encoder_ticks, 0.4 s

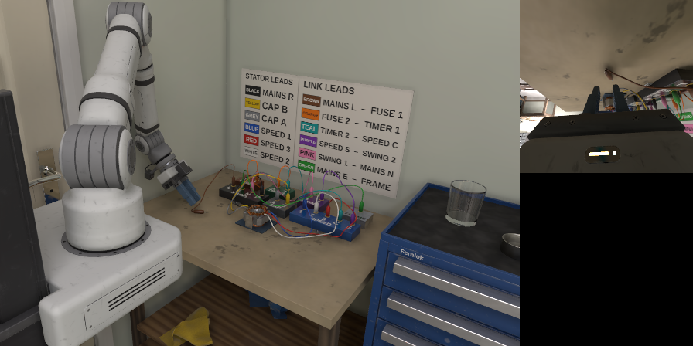R joints -39 52 109 -51 50 -23, 488 171 50, 18 -62 -76, 96 28 0, 23. Torso joints 602. Base. Camera -376 -642 602, 78 52 -36, 56 -82 3
1609,2642,3284,1466,2621,1786,23,602,0,0,2048

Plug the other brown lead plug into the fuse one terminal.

1605,2659,3326,1312,2558,1826,23,602,0,0,2048
